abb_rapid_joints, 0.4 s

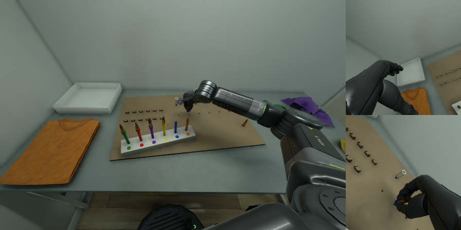R joints 64 53 -65 102 42 -68 44, 557 -265 894, 6 -8 -99, 100 8 6, 6, tips 15 37 125, 24 56 126, 6 59 126, -10 40 60, -21 40 55. L joints 121 17 -52 59 63 -115 33, 524 152 1371, 0 0 -100, -100 0 0, 96, tips 15 12 123, 21 -106 124, 4 -106 125, -13 -107 122, -28 -104 102. Torso joints 283. Base. Head -17 44. Camera 95 -26 1374, 66 -21 -72, -29 -96 1
T_ROB_R: MoveAbsJ [63.7,52.6,-65.2,102.4,42.3,-67.6,44.3], vmax, fine, tool0;
T_ROB_R: g_MoveTo 5.8;
T_ROB_R: Set_thumb [15.3,36.5,124.7];
T_ROB_R: Set_index [23.9,56.0,125.6];
T_ROB_R: Set_middle [6.4,58.7,125.5];
T_ROB_R: Set_ring [-9.9,40.1,60.0];
T_ROB_R: Set_little [-21.4,39.8,54.6];
T_ROB_L: MoveAbsJ [121.5,17.2,-51.9,59.1,62.9,-115.2,33.1], vmax, fine, tool0;
T_ROB_L: g_MoveTo 96.0;
T_ROB_L: Set_thumb [15.0,12.0,123.1];
T_ROB_L: Set_index [21.1,-105.7,124.2];
T_ROB_L: Set_middle [4.0,-106.2,125.3];
T_ROB_L: Set_ring [-12.5,-106.9,121.5];
T_ROB_L: Set_little [-28.1,-104.4,102.2];
Set_torso [283.3];
Set_base [0.0,0.0,0.0];
Set_head [-17.1,43.7];

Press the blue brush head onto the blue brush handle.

T_ROB_R: MoveAbsJ [67.7,52.9,-63.0,118.6,46.6,-78.8,47.2], vmax, fine, tool0;
T_ROB_R: g_MoveTo 0.0;
T_ROB_R: Set_thumb [16.3,47.5,120.7];
T_ROB_R: Set_index [22.9,51.0,123.6];
T_ROB_R: Set_middle [5.4,51.7,122.5];
T_ROB_R: Set_ring [-9.9,41.1,57.0];
T_ROB_R: Set_little [-21.4,40.8,52.6];
T_ROB_L: MoveAbsJ [121.5,17.1,-52.0,59.0,62.9,-115.1,33.1], vmax, fine, tool0;
Set_base [0.1,0.1,0.0];
